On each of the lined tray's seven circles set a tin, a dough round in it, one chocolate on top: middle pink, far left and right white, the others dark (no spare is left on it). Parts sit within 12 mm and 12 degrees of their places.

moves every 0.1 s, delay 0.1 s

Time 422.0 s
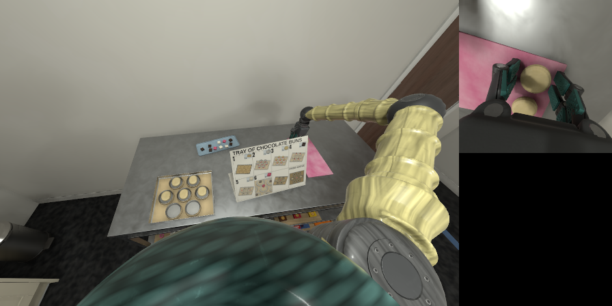C550 R621699443500600500485500599066e642571347 E480550

hold
hold
R499500500500500500478
hold
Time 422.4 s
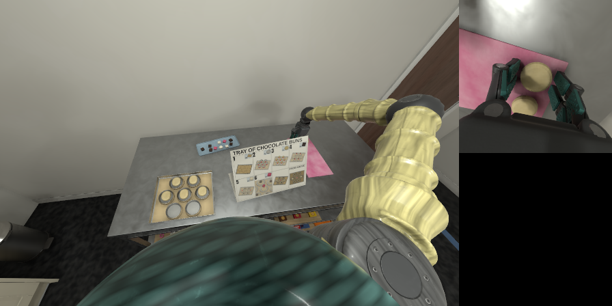C550 R622699444500600499485501599066e642572348 E480550

R500500499
R500502499
hold
hold
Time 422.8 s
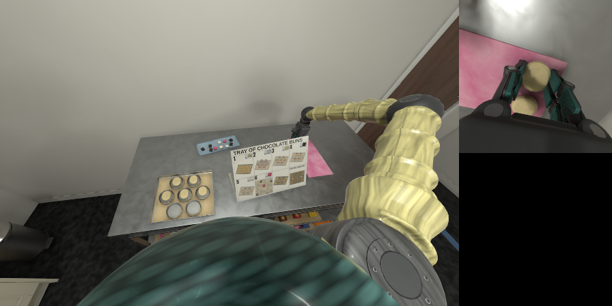C550 R623699444500600500485501599044e643572348 E480550

R500501499
R500491499501500500500
R498478498
R486462495500498500500
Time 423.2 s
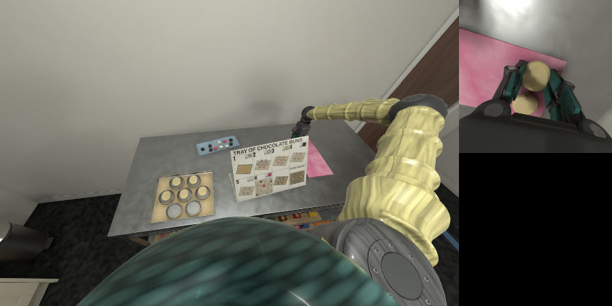C550 R623696443500600500485500599044e643571347 E480550

R473453491500495500500
R456459486500493500500
R444471481500492500500
R435482479500491499500
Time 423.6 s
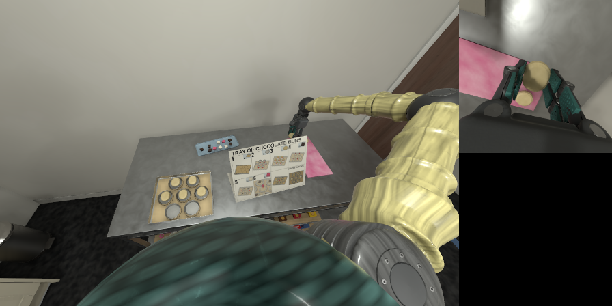C551 R607681439499600501478499597044e645564340 E480550

R432491478499490499500e490496510
R430496478499489500500e486497514
R432499477499488500500
R434498478500488500500
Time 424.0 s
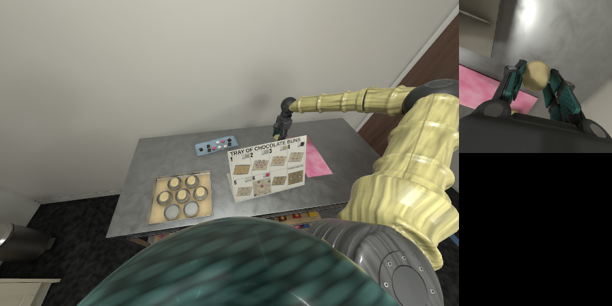C551 R578677429500600501463499593044e639560343 E480550

R434500478500487500500
R436501479499487501500
R437501480499486501500
R439502481499486501500
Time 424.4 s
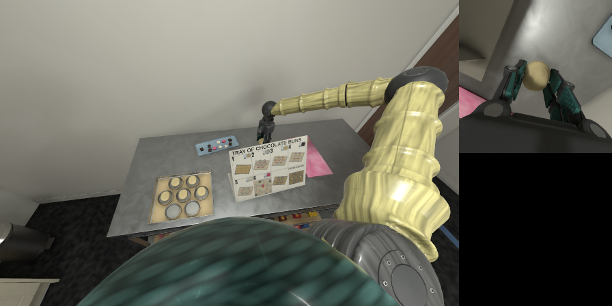C551 R552676421501600501446500584044e631555354 E480550

R442502481500486501500
R443502481500486501500e467498521
R442502481500486501500
R438500479499485501500
